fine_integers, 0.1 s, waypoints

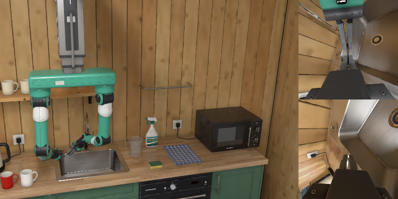R 351 21 996, 50 50 -71, -64 -34 -69, 8. L 317 68 1004, 76 -44 -48, -63 -35 -69, 5. Base. Camera -2209 166 2259, 91 -28 -31, -28 -96 2
35094,2103,99585,-20834,11384,-2777,793,31674,6844,100388,-19201,16703,-14896,454,0,0,0

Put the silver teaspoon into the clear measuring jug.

35038,2052,99660,-20964,11232,-2883,36,31662,6822,100419,-19195,16725,-14895,2554,-3,30,-1
